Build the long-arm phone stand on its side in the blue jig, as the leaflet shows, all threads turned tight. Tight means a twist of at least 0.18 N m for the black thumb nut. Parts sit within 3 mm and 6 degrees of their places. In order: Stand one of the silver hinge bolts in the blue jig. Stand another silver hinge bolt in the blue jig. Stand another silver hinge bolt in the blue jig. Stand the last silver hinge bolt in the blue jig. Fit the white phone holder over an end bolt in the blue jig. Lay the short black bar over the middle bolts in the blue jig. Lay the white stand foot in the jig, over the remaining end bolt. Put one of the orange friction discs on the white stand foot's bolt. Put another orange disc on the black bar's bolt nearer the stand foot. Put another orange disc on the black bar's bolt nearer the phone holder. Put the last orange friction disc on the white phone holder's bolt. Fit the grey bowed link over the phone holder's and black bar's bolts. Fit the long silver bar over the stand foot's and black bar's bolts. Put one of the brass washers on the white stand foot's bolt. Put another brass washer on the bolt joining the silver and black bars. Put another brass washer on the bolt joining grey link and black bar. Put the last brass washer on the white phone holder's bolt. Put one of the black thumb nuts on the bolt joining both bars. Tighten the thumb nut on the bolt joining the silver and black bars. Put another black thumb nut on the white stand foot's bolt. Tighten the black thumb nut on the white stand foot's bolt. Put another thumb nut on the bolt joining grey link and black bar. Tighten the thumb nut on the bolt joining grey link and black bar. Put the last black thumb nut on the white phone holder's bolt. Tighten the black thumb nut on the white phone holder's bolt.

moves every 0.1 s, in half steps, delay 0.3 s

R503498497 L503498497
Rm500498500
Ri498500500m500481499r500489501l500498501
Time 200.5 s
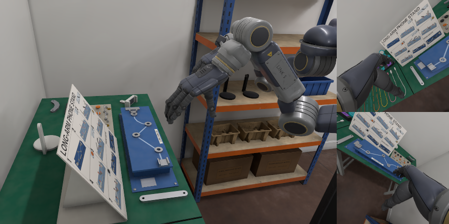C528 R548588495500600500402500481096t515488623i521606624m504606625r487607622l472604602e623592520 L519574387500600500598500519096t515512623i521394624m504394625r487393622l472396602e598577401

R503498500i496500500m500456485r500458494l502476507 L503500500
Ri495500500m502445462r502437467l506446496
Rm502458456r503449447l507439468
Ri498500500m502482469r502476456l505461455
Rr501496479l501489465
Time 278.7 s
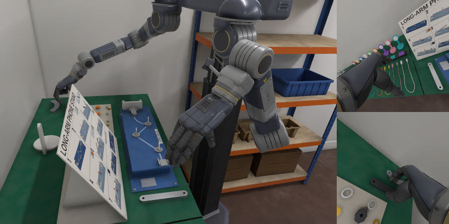C528 R378641531500600500404500473036t515521624i523572625m506572625r490541566l479539559e464568584 L519584364500600500587500550096t515512623i521394624m504394625r487393622l472396602e580593400

R503524500
R503518500
R503510500e494496497
R501502501e494494500
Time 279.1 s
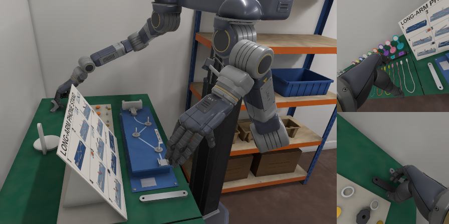C528 R378648531500600500404500473036t515521624i523572625m506572625r490541566l479539559e464572582 L519584363500600500587500550096t515512623i521394624m504394625r487393622l472396602e580593400

R500498503500500500500e497498500
Rt500505500i500497500m500497500
Rt500506500i500496500m500496500
Ri500496500
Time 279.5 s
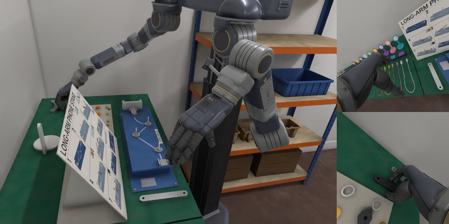C528 R378650531500600500404500473036t515521624i523572625m506572625r490541566l479539559e464571582 L519584363500600500587500550096t515512623i521394624m504394625r487393622l472396602e580593400

Rt500505500i500496500m500496500
Rt500504500i500496500m500496500
Rt499504500i500496500
Rt499500500i500498500m500496500
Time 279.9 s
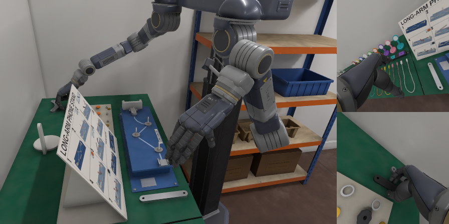C528 R378650531500600500404500473026t516527624i523568625m506568625r490541566l479539559e464571582 L519584364500600500587500550096t515512623i521394624m504394625r487393622l472396602e580593400

Rt500504499m500499500
Rt501513496i499495498m500496498r500500498l500500498
Rt502521493i499492497m500493497r500500497
Rt502521493i499491497m500491496l501500497
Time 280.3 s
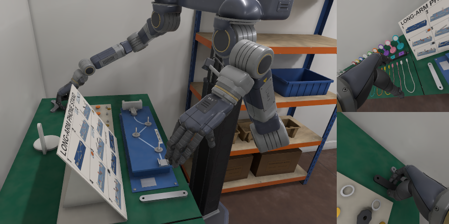C528 R378649531500600500404500473022t515528625i524565625m506565625r490541566l479539559e464571582 L519584363500600500587500550096t515512623i521394624m504394625r487393622l472396602e580593400

Ri499490497r500500497
Rr500500497l501501498
Rl500500498
Rr500500497l500500498
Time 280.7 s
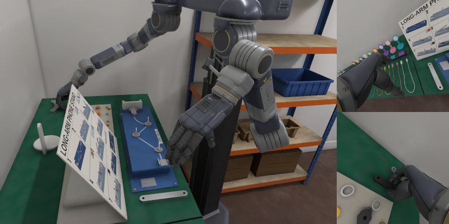C528 R378650531500600500404500473019t515531624i524565625m506565625r490540563l479539557e464571582 L519584364500600500587500550096t515512623i521394624m504394625r487393622l472396602e580593400

R503496500
R503484500500498500500r500501497l500501498
R503468500500494500500
R512452495500482500500
R525442487500466500500r499501498l500501498
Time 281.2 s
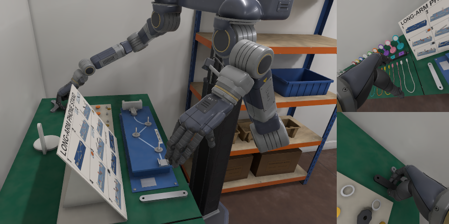C528 R379649531500600500404500473019t515531624i524565625m506565625r490540559l479540554e464571582 L519584364500600500587500550096t515512623i521394624m504394625r487393622l472396602e580593400

R547440475500454500500
R566442462500446500500
R580450456499442499500
R585460453499442499500
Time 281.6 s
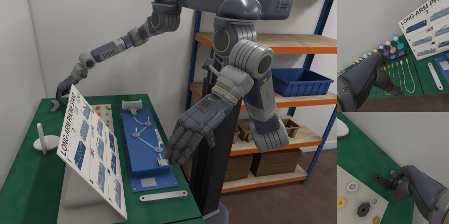C528 R381640529500600500409500459019t515531624i524565625m506565625r490541557l479541552e463564586 L519584364500600500587500550096t515512623i521394624m504394625r487393622l472396602e580593400

R588470450500442500500e513484512
R589476448500442500500e507490507
R591480450499442499500e504500501
R592482448499442499500e499500499
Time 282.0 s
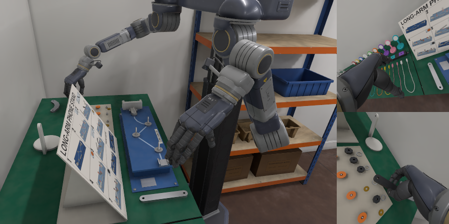C528 R400628519500600500438500422019t515531624i524565625m506565625r490542556l478542551e468554592 L519584364500600500587500550096t515512623i521394624m504394625r487393622l472396602e580593400

R591486447500442500500
R591488447500442500500
R592490448500442497500
R591492450500442497500e462502479
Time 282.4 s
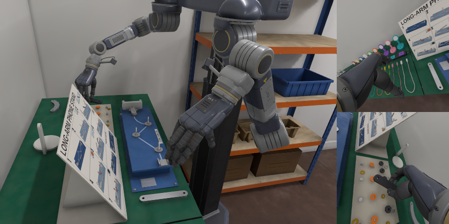C528 R420624508499600500478500402019t515531624i524565625m506565625r490542556l478542551e468553593 L519584363500600500587500550096t515512623i521394624m504394625r487393622l472396602e580593400

R591494450500442500500e455502473
R591496450500442500500e449506465
R591498450499442499500e442508454
R591500450499442499500
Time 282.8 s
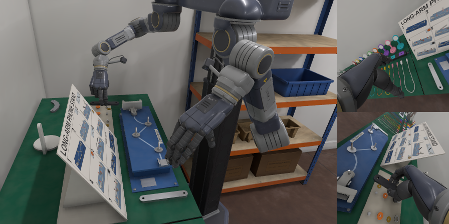C528 R440622496500600500523500403019t515531624i524565625m506565625r490542556l478542551e460554588 L519584363500600500587500550096t515512623i521394624m504394625r487393622l472396602e580593400

R591502450500444500500t503519493m499490496r500501500
R589504451500444500500
R583506456500448500500e441520413
R573506461500456500500e451516413
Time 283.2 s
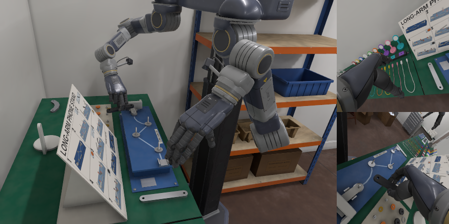C528 R460622485500600500563500423019t515531624i524565625m506565625r490542556l478542551e447557575 L519584363500600500587500550096t515512623i521394624m504394625r487393622l472396602e580593400

R556506470499466499500e466514430
R540506479499476499500
R519504490500488500500
R506500500500496500500
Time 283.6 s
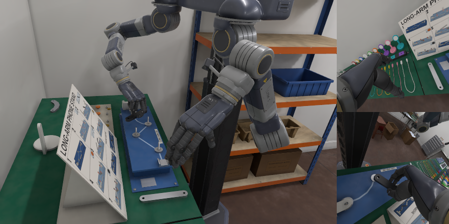C528 R477624475500600500587501451019t516531624i524565625m506565624r490542556l478542551e436560557 L519584363500600500587500550096t515512623i521394624m504394625r487393622l472396602e580593400

hold
hold
R499506501499498499500
R497512500499494499500
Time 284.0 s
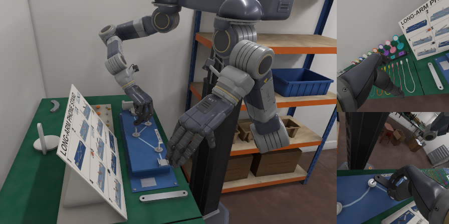C528 R481625473500600501591500459019t516531624i524565625m506565624r490543556l478542551e434561553 L519584363500600500587500550096t515512623i521394624m504394625r487393622l472396602e580593400

R499512501
R500508503
R501506501
R501508501t501519494
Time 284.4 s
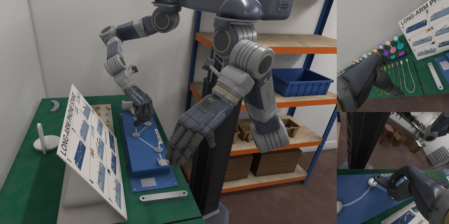C528 R480626473501600500592499461019t516531624i524565625m506565624r490543556l478542551e435562553 L519584363500600500587500550096t515512623i521394624m504394625r487393622l472396602e580593400

R501508501
R500508503
hold
hold
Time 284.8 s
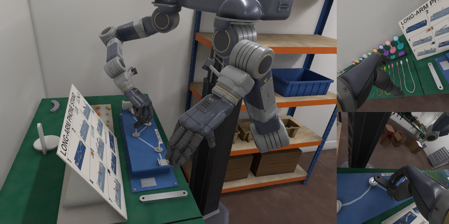C528 R480628473501600500592499461019t516531624i524565625m506565624r490543556l478542551e435563553 L519584363500600500587500550096t515512623i521394624m504394625r487393622l472396602e580593400

hold
R501510501
R501520501
R501524501
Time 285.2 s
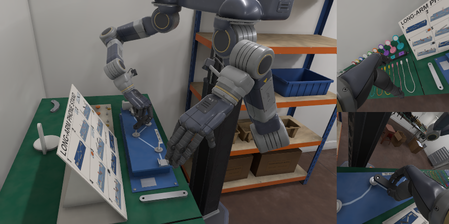C528 R480629473501600500592499461019t516531624i524565625m506564624r490543556l478542551e435564553 L519584363500600500587500550096t515512623i521394624m504394625r487393622l472396602e580593400

R501526501
R501522501
R501514501t501514496i499492498m500493498
R500508503t500505499i500497499m500498499
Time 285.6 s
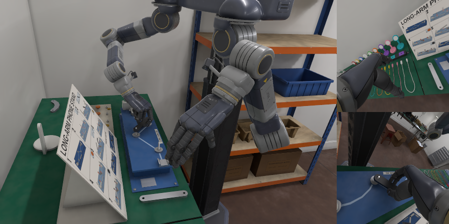C528 R480634473501600500592499461019t516531624i524565625m506564624r490543556l478542551e437566552 L519584363500600500587500550096t515512623i521394624m504394625r487393622l472396602e580593400

Rt500499500i500501500m500501500
Rt500498500i500502500m500502500
Rt500497500i500504500m500503500
Rt500497500m500503500
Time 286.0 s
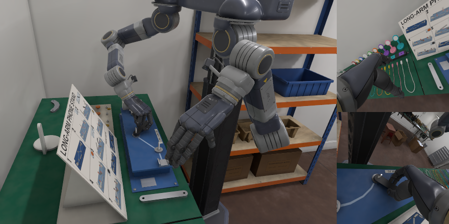C528 R480637473501600500592499461020t516530624i524565625m506565625r490543556l478542551e437567552 L519584363500600500587500550096t515512623i521394624m504394625r487393622l472396602e580593400

Rt500497500
Rt500497500r500498503l501498503
Rm500501500r500498506l501498506
Rt499498500i500501500r500498505
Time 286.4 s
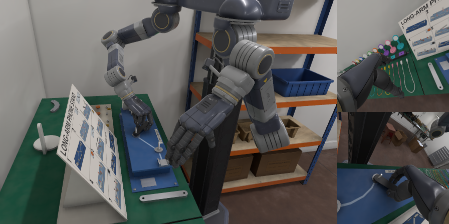C528 R480637473501600500592499461028t516526624i524569625m506569625r490543556l478542551e437567552 L519584363500600500587500550096t515512623i521394624m504394625r487393622l472396602e580593400

Rl500500502
Rr500500502l500500502
Rr500500502
R501496501r500500502
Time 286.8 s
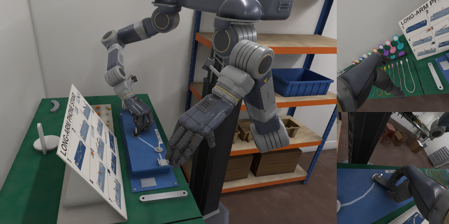C528 R480637473501600500592499461031t515524624i524570625m506570625r490540562l478540557e437567552 L519584363500600500587500550096t515512623i521394624m504394625r487393622l472396602e580593400

R501480501m500501500r500500502l500500502e491484498
R499460501r500500502
R495448506503512500500r500500502
R488442513504526498500t500502500i500498500m500498500
R469440529507540495500t500505499i500499500m500498500
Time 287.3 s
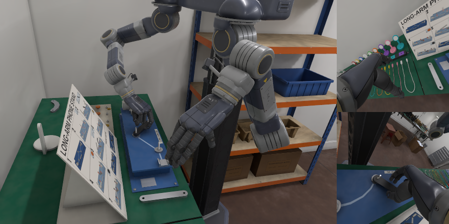C528 R480632473501600500592499461032t515524624i524570625m506570625r490540565l478539559e436564552 L519584363500600500587500550096t515512623i521394624m504394625r487393622l472396602e580593400

R449440545510552492500t500502500i500498500
R435448555511558491500t501506499i500498500m500498500r500500499e546456595
R427460558511560491500t500499501i500499501m500500501r500500501e556458590
R419468554509560490500t500504499i500498500m500498500r500500499l501500499e561472576
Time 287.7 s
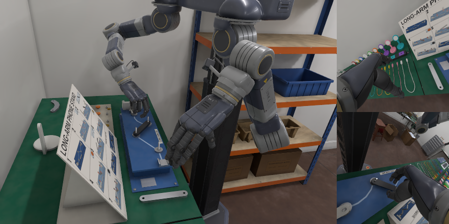C528 R475620477503600504580500441028t515526624i524569625m506569625r490540566l478539559e437560561 L519584363500600500587500550096t515512623i521394624m504394625r487393622l472396602e580593400

R415472550506558487500t500497500i500501500m500501500r500500501l501500500e557478559
R409476542505556488500e545480543
R403480534505556488500t500496501i500501500e530486527
R402484519504556487500e512492511
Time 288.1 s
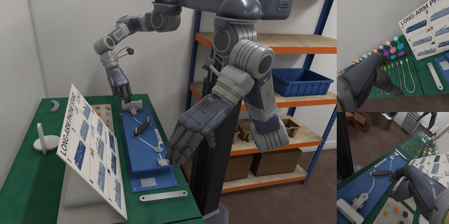C528 R456611491516599506540499408023t515529624i524567625m506567625r490540566l479539559e453550584 L519584363500600500587500550096t515512623i521394624m504394625r487393622l472396602e580593400

R401488505502554489500e496494499
R402490487501552490500e479494487
R406492470498552490500e471496479
R414496452498550490500e460500467
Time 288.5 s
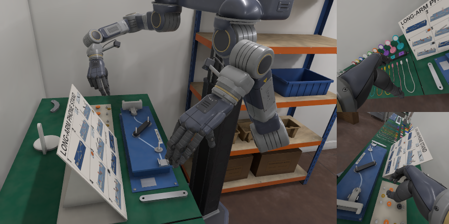C528 R434607495527596500498500400029t515525624i524568625m506569625r490540566l479539559e456548587 L519584363500600500587500550096t515512623i521394624m504394625r487393622l472396602e580593400

R422500441495550490500e457500461
R430504432494550492500e455494457
R437506427494550492500e452486452
R443508422494552492500
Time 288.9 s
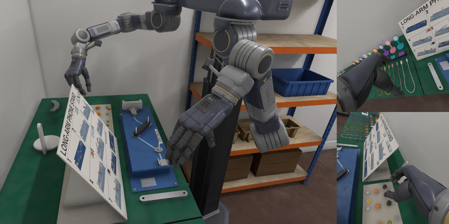C528 R416606486532594488464500407029t515525624i524568625m506569625r490540566l479539559e450548583 L519584363500600500587500550096t515512623i521394624m504394625r487393622l472396602e580593400

R449510419493552493500
R452512425491550495500
R455514433493548496500
R463518437493546496500e465488437
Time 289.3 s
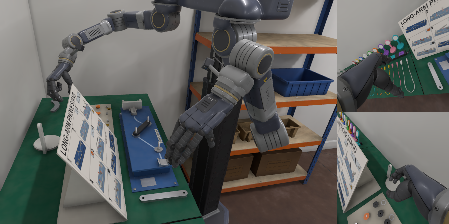C528 R400608467530590469427501431029t515525624i524568625m506569625r490540566l479539559e438543569 L519584363500600500587500550096t515512623i521394624m504394625r487393622l472396602e580593400

R468522437491542498500e480540447
R477526447491536498500e494572459
R487528467493530499500e501570469
R495522482496520502500
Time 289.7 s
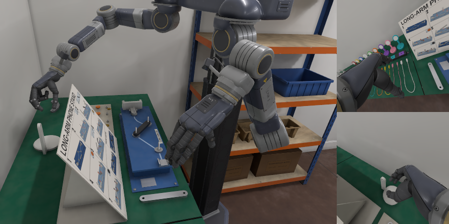C528 R391611454522587456410501457029t515525624i524568625m506569625r490540566l479539559e431540559 L519584363500600500587500550096t515512623i521394624m504394625r487393622l472396602e580593400

hold
hold
hold
hold
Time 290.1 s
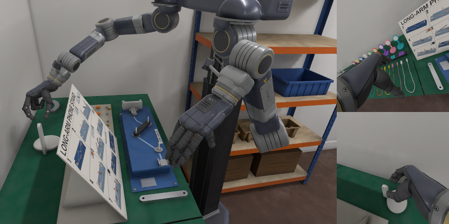C528 R387616446513585449403500475029t515525624i524568625m506569625r490540566l479539559e431553552 L519584363500600500587500550096t515512623i521394624m504394625r487393622l472396602e580593400

R501500501
R503502500
R507514493
R509528484
R509532481
R506528484
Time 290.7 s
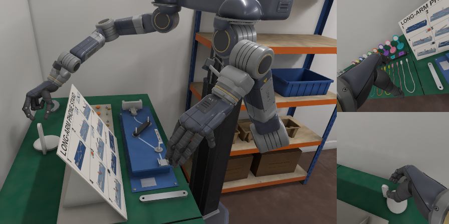C528 R388617446513585449403500475029t515525624i524568625m506569625r490540566l479539559e431555551 L519584363500600500587500550096t515512623i521394624m504394625r487393622l472396602e580593400

R504520487
R504512493
hold
R503500500
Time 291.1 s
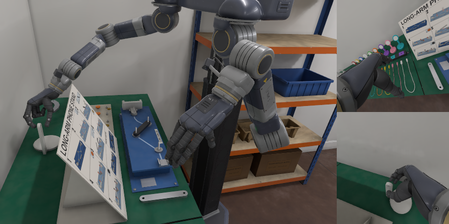C528 R389623442513585449403500474029t515525624i524568625m506569625r490540566l479539559e432560547 L519584363500600500587500550096t515512623i521394624m504394625r487393622l472396602e580593400

hold
Rt500506500i500496500m500496500
hold
Rt500506500i500496500m500496500
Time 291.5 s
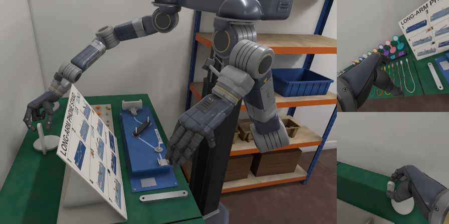C528 R389625441513585449403500475029t515525624i524568625m506569625r490540566l479539559e432561547 L519584363500600500587500550096t515512623i521394624m504394625r487393622l472396602e580593400

Rt500505500i500496500m500495500
Rt500504500i500496500
Rt500505500i500495500m500495500
Rt500505500i500495500m500495500
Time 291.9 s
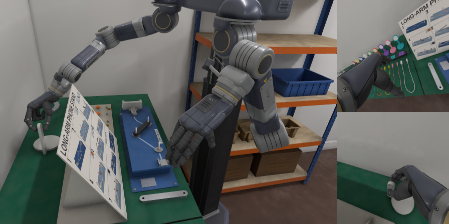C528 R389625441513585449403500475018t515531625i524564625m506565625r490540566l479539559e432561547 L519584363500600500587500550096t515512623i521394624m504394625r487393622l472396602e580593400

Rt500505500i500495500m500495500
Rt500501500i500499500m500495500
Rt501511496i499495498m500496498r500500499l500500499
Rt502523490i498490496m500491495r500500497l500500497
